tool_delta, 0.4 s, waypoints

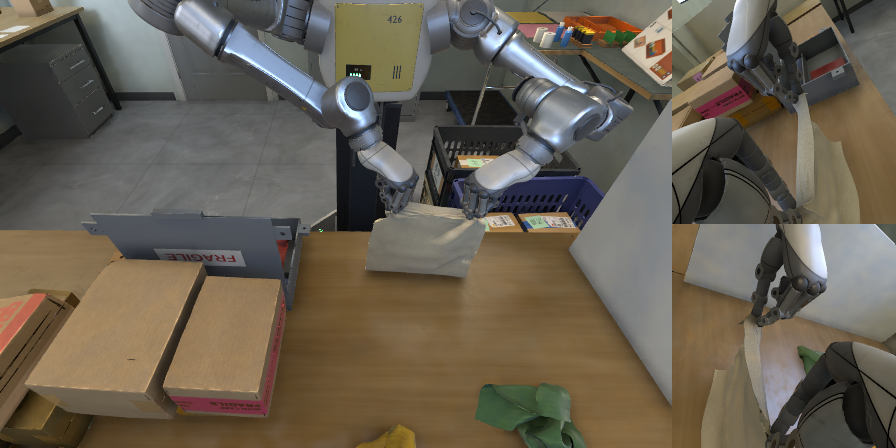R 115 474 546, 0 100 0, 79 0 -61, 0, tips 17 43 133, 18 58 135, 7 48 68, -11 47 60. L 282 479 529, -1 100 1, 95 1 33, 0, tips 17 -43 133, 18 -59 134, 7 -48 68, -11 -47 60. Base. Camera 682, -1 69 72, 100 1 0

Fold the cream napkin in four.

R475516519500500500500t501511496i502490496m500500500r500500500 L472488518500499500500t501489497i502511496m500500500r499501501 B500500500
